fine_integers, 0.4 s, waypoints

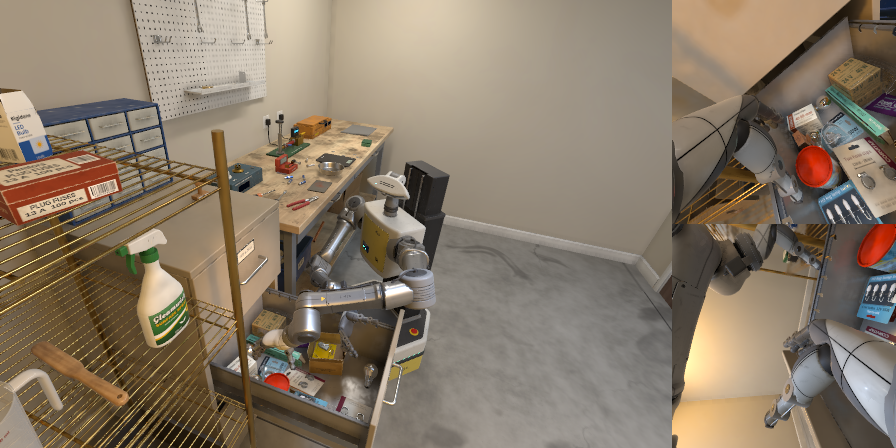R 442 474 749, -20 92 33, 85 33 -42, 104, tips 9 -10 133, 25 112 135, 6 113 135, -11 113 131. L 707 391 667, 1 1 -100, -68 73 0, 104, tips 9 10 133, 25 -112 135, 6 -113 135, -11 -113 131. Camera 886 1086 1578, -40 -77 -49, -90 42 6
44226,47400,74924,-10009,-7775,-7810,10370,875,-1004,13305,2487,11232,13489,649,11272,13533,-1136,11314,13133,70722,39119,66675,-11496,29071,131,10370,877,992,13309,2487,-11245,13485,649,-11261,13530,-1133,-11322,13130

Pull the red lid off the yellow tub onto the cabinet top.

46279,50231,72565,-10688,-9784,-8421,10370,876,-993,13308,2491,11221,13493,654,11266,13535,-1140,11305,13136,70717,39120,66659,-11494,29072,143,10370,878,986,13311,2492,-11249,13484,650,-11251,13532,-1137,-11320,13130
